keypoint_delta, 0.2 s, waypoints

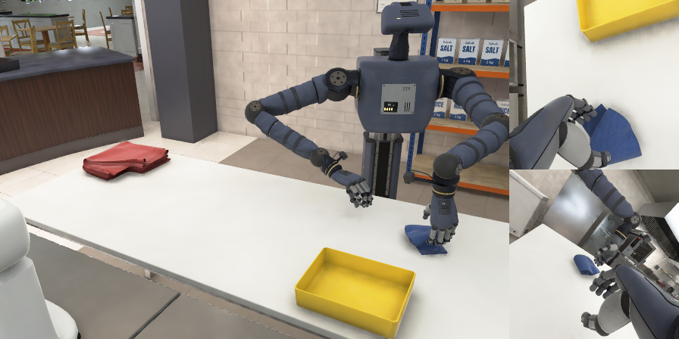R 348 726 1321, 31 88 -35, 58 -47 -66, 38, tips 15 20 124, 21 73 126, 4 73 125, -13 74 122, -28 76 109. L 502 712 1121, 2 81 58, 3 -58 81, 64, tips 15 -7 124, 21 -86 125, 4 -86 125, -12 -86 121, -28 -87 109. Base. Camera 783, -1 41 91, 100 4 0

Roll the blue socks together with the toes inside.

R500500500502498496496502502t500500500i500499500m500500500l500500500 L500488510500518483498502484t500500500i500500500m500500500r500500500l499500500 B500500500
